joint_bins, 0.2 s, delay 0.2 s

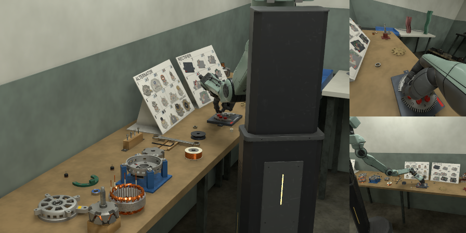R joints -12 37 51 -42 -63 104, 839 34 48, 45 10 -89, 31 -95 5, 3, tips 20 38 148, 21 70 150, 8 53 81, -13 50 72. Torso joints 725. Base. Camera -1744 479 884, 95 -8 -32, -8 -100 0

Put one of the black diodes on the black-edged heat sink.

128 128 126 127 129 129 0 128 128 128 128 128 128 128 128 128 128 128 128 128 128 128 128
